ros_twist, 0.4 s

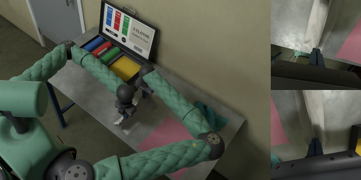R 713 -71 105, 0 0 -100, -7 100 0, 2. L 532 -80 105, 0 -1 -100, 7 -100 1, 2. Base. Camera -34 -569 1317, 49 37 -79, 64 -77 3

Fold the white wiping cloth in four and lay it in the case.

right_twist: {linear: {x: 0.000, y: -0.061, z: 0.082}, angular: {x: 0.01, y: -0.01, z: -0.12}}
right_gripper: {position: 0.005}
left_twist: {linear: {x: -0.005, y: -0.045, z: 0.084}, angular: {x: 0.01, y: -0.01, z: -0.12}}
left_gripper: {position: 0.005}
cmd_vel: {linear: {x: 0.000, y: 0.000}, angular: {z: 0.000}}
